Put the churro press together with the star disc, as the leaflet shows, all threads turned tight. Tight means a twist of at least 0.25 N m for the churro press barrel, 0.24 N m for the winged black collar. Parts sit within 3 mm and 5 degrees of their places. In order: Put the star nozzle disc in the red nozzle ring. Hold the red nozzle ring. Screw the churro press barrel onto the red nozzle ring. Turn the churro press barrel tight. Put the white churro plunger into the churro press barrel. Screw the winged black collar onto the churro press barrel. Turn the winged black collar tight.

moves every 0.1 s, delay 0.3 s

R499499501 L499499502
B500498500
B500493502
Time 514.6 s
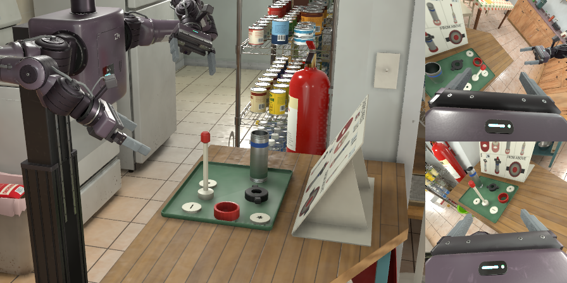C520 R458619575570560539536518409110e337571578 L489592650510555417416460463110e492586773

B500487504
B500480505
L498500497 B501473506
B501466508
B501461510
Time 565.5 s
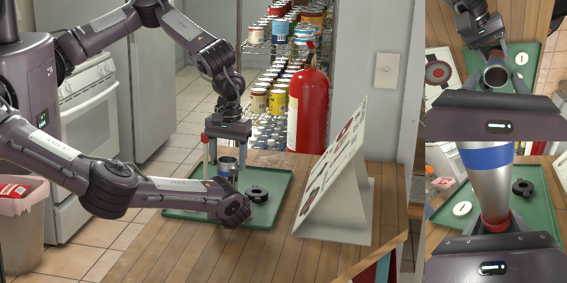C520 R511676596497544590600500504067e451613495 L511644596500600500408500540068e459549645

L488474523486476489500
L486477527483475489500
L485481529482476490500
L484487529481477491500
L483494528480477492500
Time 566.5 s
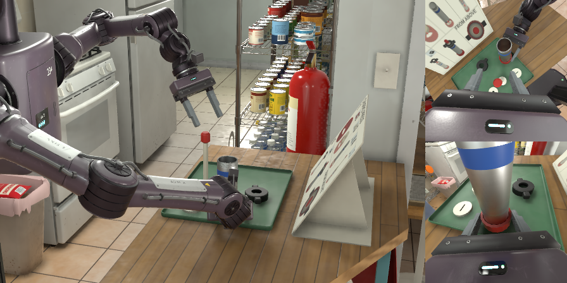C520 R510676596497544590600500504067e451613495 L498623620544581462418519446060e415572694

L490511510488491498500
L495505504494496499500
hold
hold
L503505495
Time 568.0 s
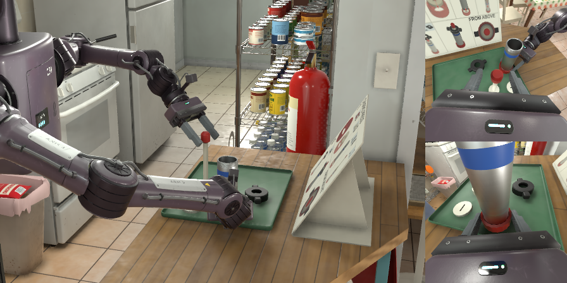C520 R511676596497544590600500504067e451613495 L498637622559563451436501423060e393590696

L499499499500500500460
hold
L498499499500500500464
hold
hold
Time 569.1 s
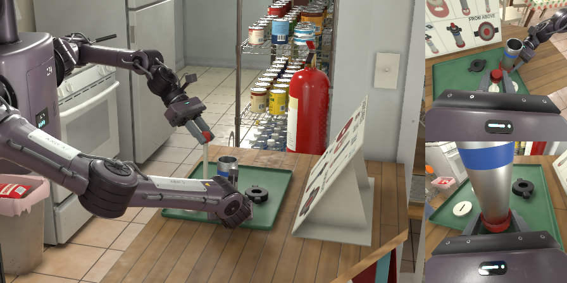C520 R511676596497544590600500504067e451613495 L498637622559563451436500423025e393590696

L508451489500495500500
L512448486500494500500
L514449483500493500500
L514450480500492499500
L513452478500491499500
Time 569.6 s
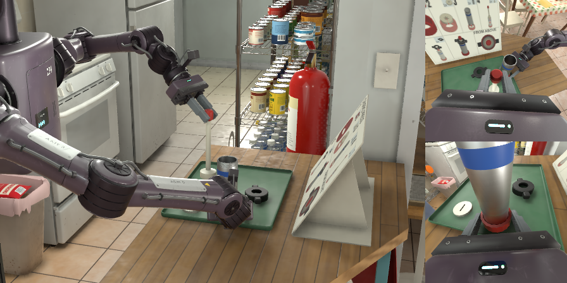C520 R510676596497544590600500504067e451613495 L501618620562564453440500420025e398587697

L512458471500489500500e541454483
L511467465500488500500e540448476
L510481464500488499500
L508496467500488499500
L506508477500492499500
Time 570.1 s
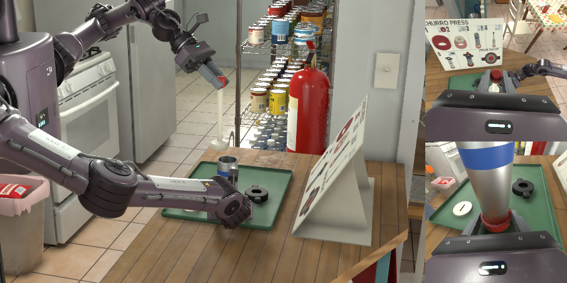C520 R510676596497544590600500504067e451613495 L509593607569564465455500411025e418568692

R499499500 L502514488500496500500
L499510497
hold
hold
hold
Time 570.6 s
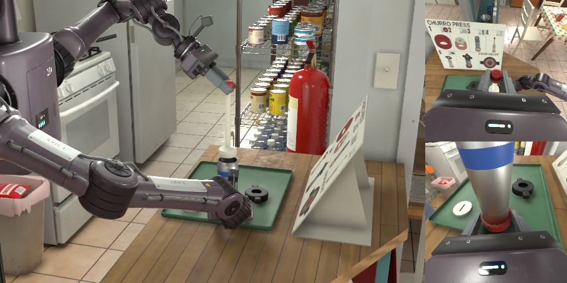C520 R511676596497544590600500504067e451613495 L513595594574563476469500405025e433552680

L499499498
hold
L499499498
hold
L498499498
hold
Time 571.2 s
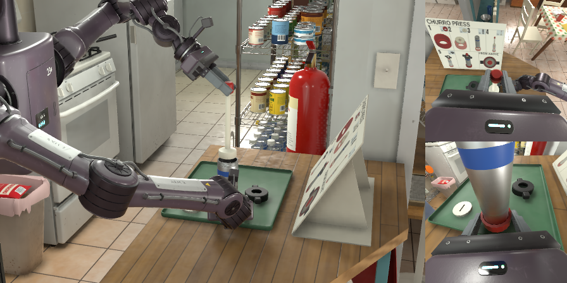C520 R511676596497544590600500504067e451613495 L513595595573563476469500405025e434552679

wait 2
L499500499
L498502499
L498504499
L498504499
L499504499
L499504499
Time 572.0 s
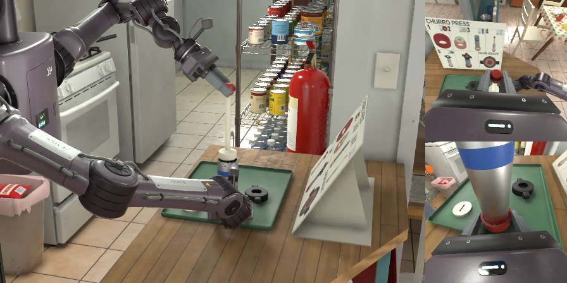C520 R511676596497544590600500504067e451613495 L513596594573563476469500405025e434552679

L498503499
hold
L498500499
hold
hold
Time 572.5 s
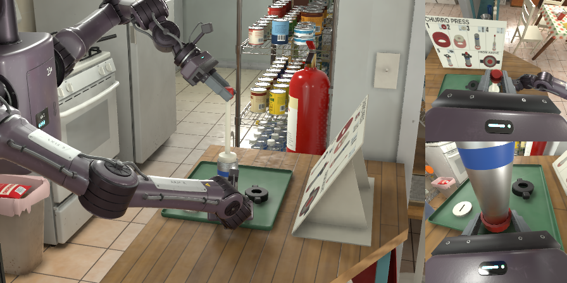C520 R511676596497544590600500504067e451613495 L513598595574563476469501405025e434553679

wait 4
L498511499
L498525499
L498536499e505511501
L498541499e506513501
L498542499e508516500
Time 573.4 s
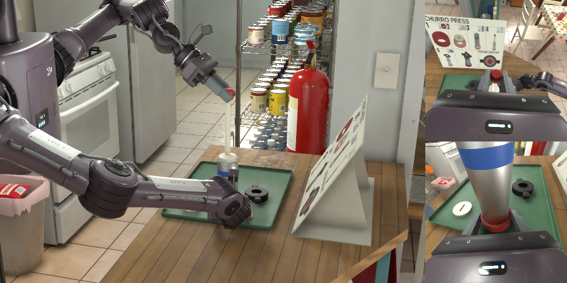C520 R511676596497544590600500504067e451613495 L513600595574563476469501405024e435554680

L498542499e508516500
L498537499e506513500
L498530499e506512499
L498521499
L498513499500500500522
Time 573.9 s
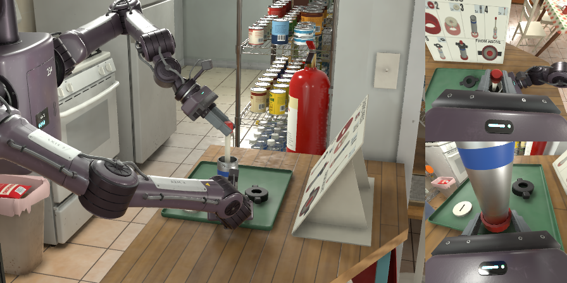C520 R511676596497544590600500504067e451613495 L513623595574563476469501405024e438562681

L498506499
hold
hold
hold
hold
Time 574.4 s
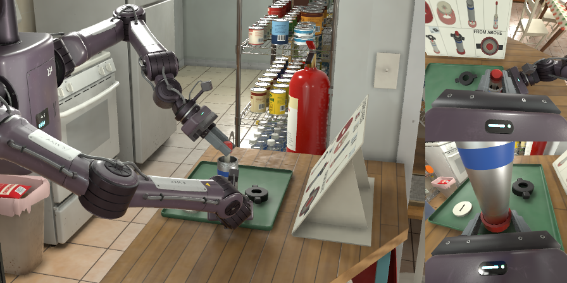C520 R511676596497544590600500504067e451613495 L513634595574563476469501405024e439566681

hold
hold
L488495503
L479490507499499501540
L485484509495494506540
L498480510490488511540
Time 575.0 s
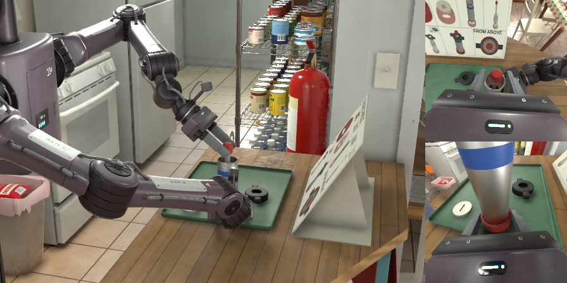C520 R511676596497544590600500504067e451613495 L512634595574563476469501405046e439566681

L513479512486481517540
L523482515483476522539e512482486
L527495518483472523500
L526510522485470523500
L524524524487469522500
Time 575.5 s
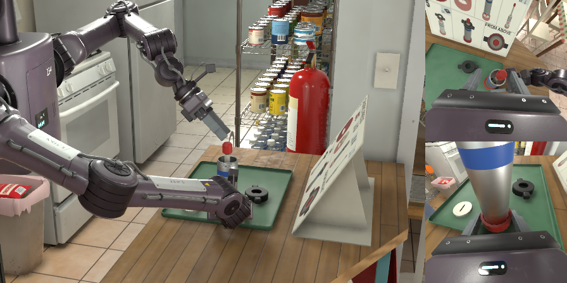C520 R510676596497544590600500504067e451613495 L511625601564574479493479402072e435564683

L522532524489468521500
L518537521491466520500
L515539518493465520500
L510541515495465519500e530512468
L507543513498464518500
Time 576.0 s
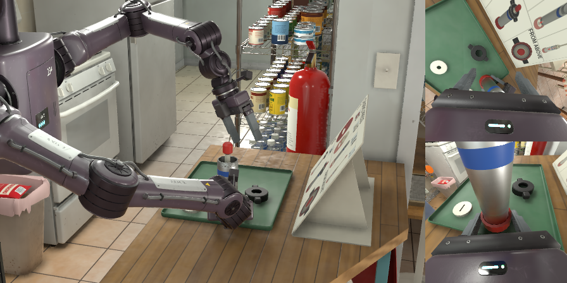C520 R511676596497544590600500504067e451613495 L526636614537592488559467427090e445562674

L506544511500464516500
L504544509502467515500
L501536506502478510500
L500526503501490504500
L499513502
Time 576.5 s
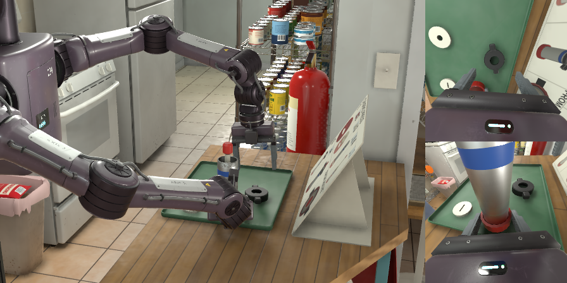C520 R511676596497544590600500504067e451613495 L531660622507600498599493486090e460570658

hold
hold
hold
hold
hold
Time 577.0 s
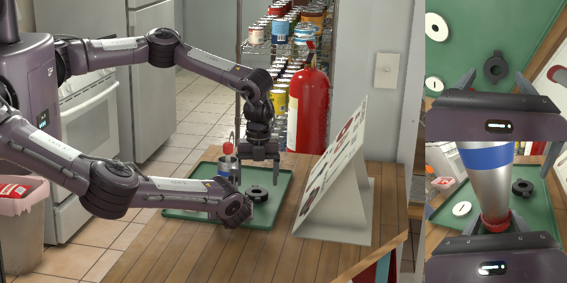C520 R511676596497544590600500504067e451613495 L532670623500600500600500501090e465578649

L498509498
L498518498500499500500
L498520498
L498517498
L497510499
hold
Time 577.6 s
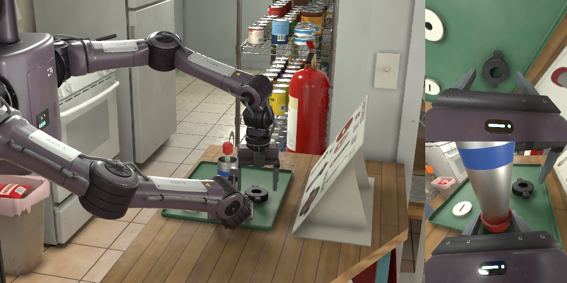C520 R511676596497544590600500504067e451613495 L532675623500600500600500501090e466580648

hold
L498499499500500500466
hold
hold
hold
hold
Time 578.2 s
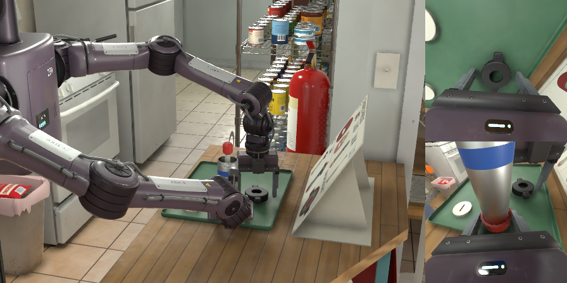C520 R511676596497544590600500504067e451613495 L532679623500600500600500501090e466583647

hold
hold
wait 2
L498486499
L497473498501499500500
L496460495500494500500e499478501
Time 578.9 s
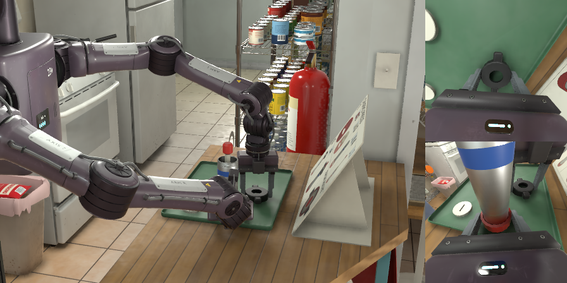C520 R511676596497544590600500504067e451613495 L532679623500600500600500501065e466583647

L493453491500488500500e498469499
L491450488500483500500e497466497
L490451485500480500500e497467493
L489451484500479501500e496469491
L489451483500478501500e495468488
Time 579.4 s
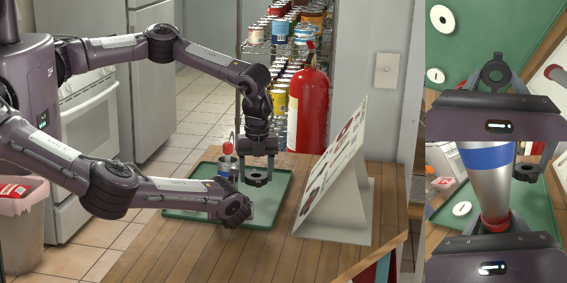C520 R511676596497544590600500504067e451613495 L531664621501600500599499511065e464573650

L487453482500476500500e493466487
L485455480500473500500e491466486
L480459476500467500500e490468485
L477465474500463500500e490474487
L477477475500467501500e493484490
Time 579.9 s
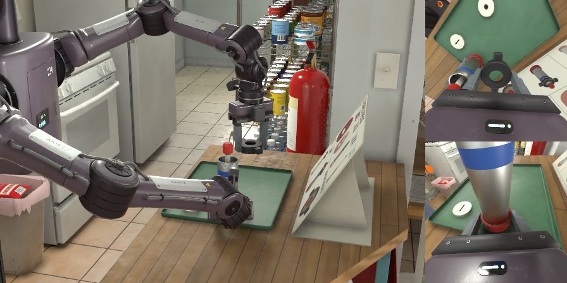C520 R511676596497544590600500504067e451613495 L525637612501600500586499550065e460553648

L479490478499473501500e496490493
L482503481499478500500e499496496
L484512484500482500500e503504498
L490517490500489500500e506509499
L496518496e507510499
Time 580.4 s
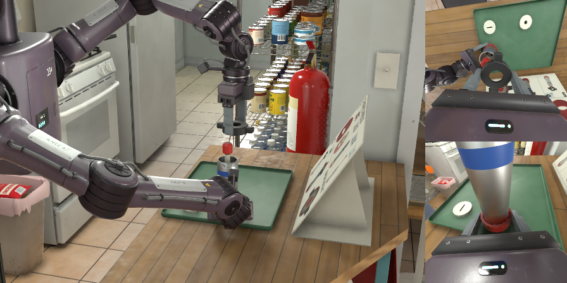C520 R511676596497544590600500504067e451613495 L514622599500600500542499591065e454540644

L499511499499499500500
hold
L498499500
hold
hold
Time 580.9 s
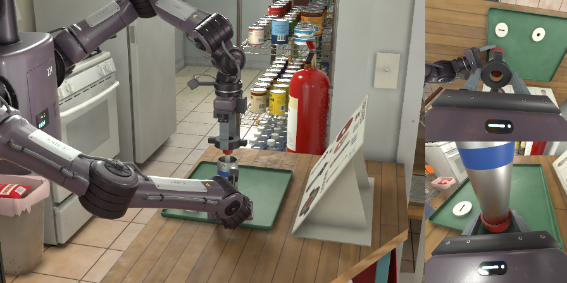C520 R511676596497544590600500504067e451613495 L510630595500600500525500597065e456543645

hold
L499499500
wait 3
L499501500
L499504500
L498505500
L498504499
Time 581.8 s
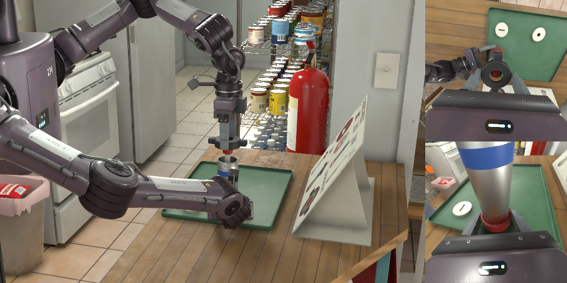C520 R511676596497544590600500504067e451613495 L510629595500600500525500597065e456543645

L499504499
L499504499
L498504499
L498504500
L499504500
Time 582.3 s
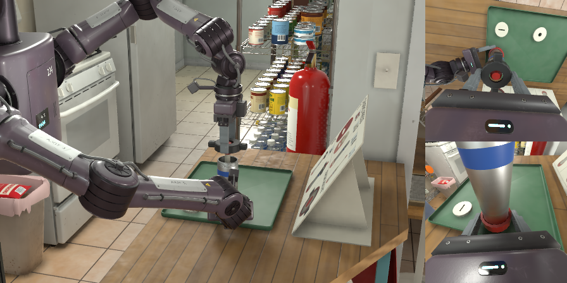C520 R511676596497544590600500504067e451613495 L511632595500600500525500597065e456544645

L499504500
L499504499
L498504499
L498504499
L498504500
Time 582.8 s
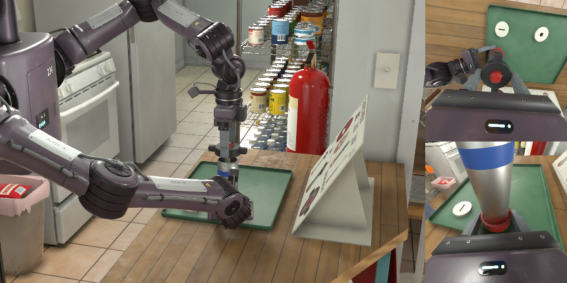C520 R511676596497544590600500504067e451613495 L511635595500600500525500597065e457546646

L499504500
L499504499
L499504499
L498504499
L498504500
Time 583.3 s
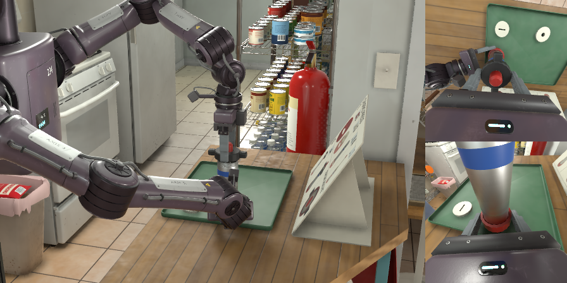C520 R511676596497544590600500504067e451613495 L510638596500600500525500597065e458547646

L499504500
L499499499
hold
hold
hold
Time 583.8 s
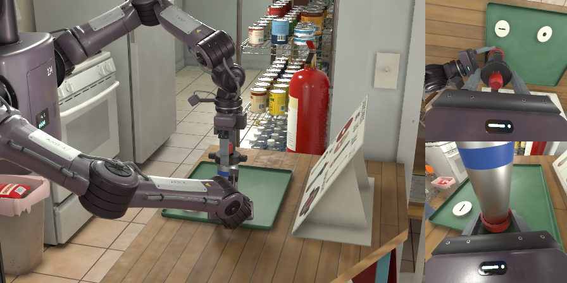C520 R511676596497544590600500504067e451613495 L511640595500600500525500597065e459548646

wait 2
L498499499500504500500
L498499499500523500500
L498500499500544500500
L498500500500553500500
L498500500500554500500e500497494
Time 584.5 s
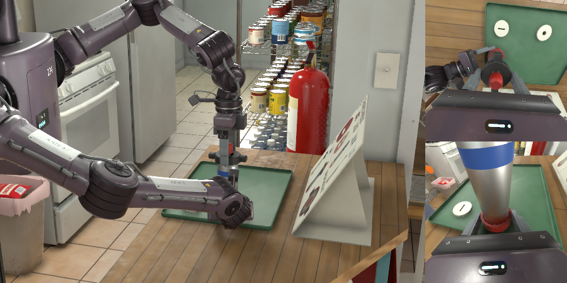C520 R511676596497544590600500504067e451613495 L511640595500600500532500595065e458548645

L498500499501554500500e502502497
L498500500501554500500
L498500500500554500500e503502497
L498500500500555500500e503505499
L499500500501555500500
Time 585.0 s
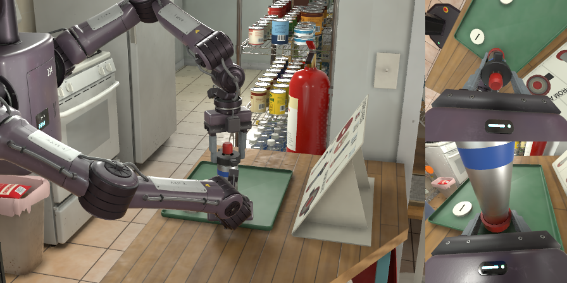C520 R511676596497544590600500504067e451613495 L510640595500600500597500523065e458546644

L499500500501554500500e502501496
L498500500501554499500
L499500500500554499500e503504498
L499500500501555500500e503505498
L499500500501552500500e503504498
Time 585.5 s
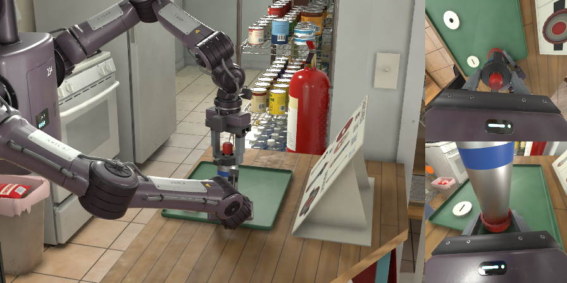C520 R511676596497544590600500504067e451613495 L510640595500600500569500428065e458546644

L499500500500539499500
L499500500500525499500
L499500500500519499500
L499500500501518500500e503503496
L499500500501518500500
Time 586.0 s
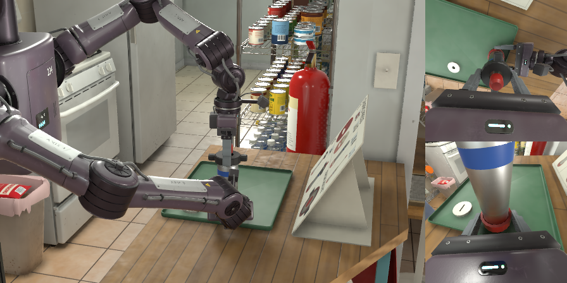C520 R511676596497544590600500503067e451613495 L510640596500600500487500401065e458546645

L499500500500520499500
L499500500500533499500e503503498
L499500500501547499500e503504497
L499500500501553500500e503504497
L499500499501552499500
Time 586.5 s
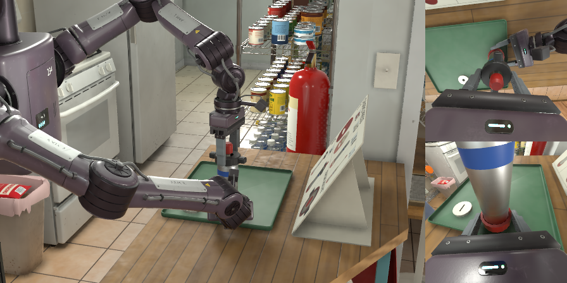C520 R511676596497544590600500503067e451613495 L510640596500600500450500414065e457545644

L499500500500539499500
L499500499500525499500e502502497
L499500499500519499500e504507499
L499500500500518500500
L499500500500518500500
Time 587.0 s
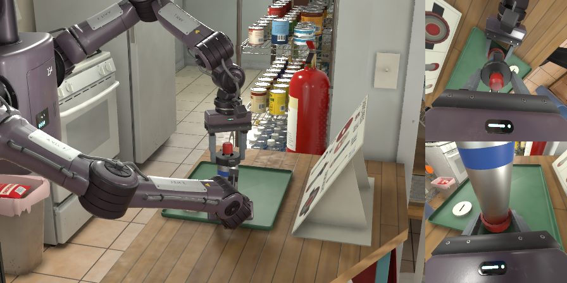C520 R511676596497544590600500503067e451613495 L510640596500600500402500481065e457545644

L499500499500521499500
L499500499500533499500e503503498
L499500499501543499540
L499500500500530499540
L499500499500511500540
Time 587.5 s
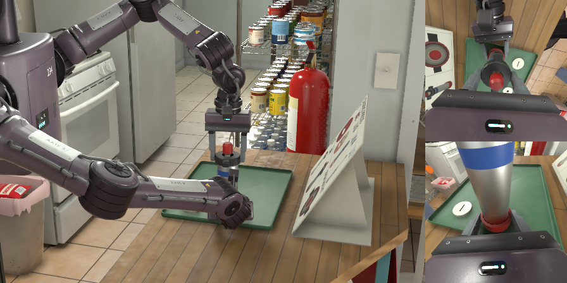C520 R511676596497544590600500503067e451613495 L510640596500600500402500521065e457545644

L499500499500501500540
L499499499500499499531
hold
hold
L498499500500500500500
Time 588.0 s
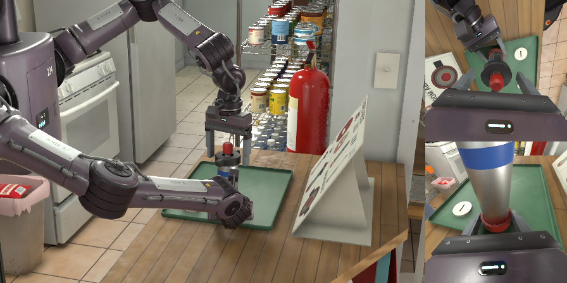C520 R511676596497544590600500504067e451613495 L511641595500600501416500554101e458545643

L499499500500496500500
L499499500500476500500
L498499499500455500500
L498500500500446500500
L498500500500445500500
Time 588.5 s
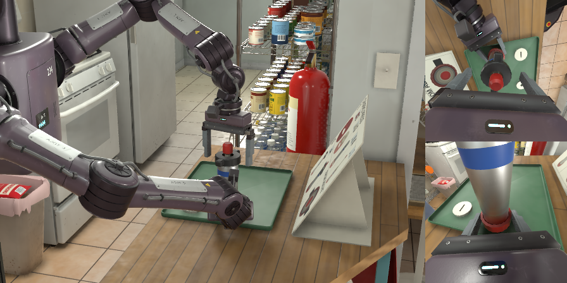C520 R511676596497544590600500504067e451613495 L511641596500600500412500547110e457545644

L498499500499445500500
L499499499500445499500e503506500
L499499499500444499500e502502496
L498499499500444500500e501500496
L498499500500445500500e502501497
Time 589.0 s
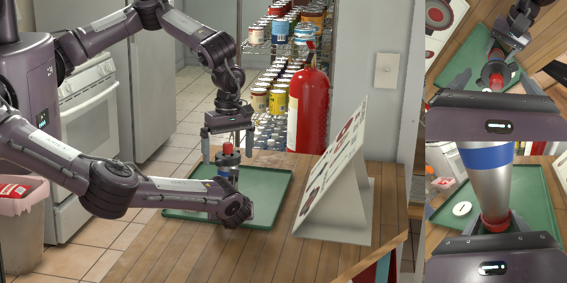C520 R511676596497544590600500504067e451613495 L510641596500600500414500449110e460551647

L499499500500445500500e502501496
L499500499500444500500e502502497
L498499499500444500500e502501497
L498499499500445499500e502501497
L498500500500445499500e501501497
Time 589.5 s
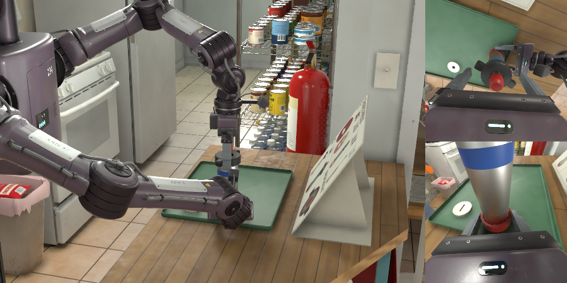C520 R511676596497544590600500504067e451613495 L511641596500600500504500400110e460551647

L499500500499445500500e502502497
L499499500499444500500e503503497
L498499500500444500500e502501496
L498499499500445500500e502502496
L499499499500445500500e502501496
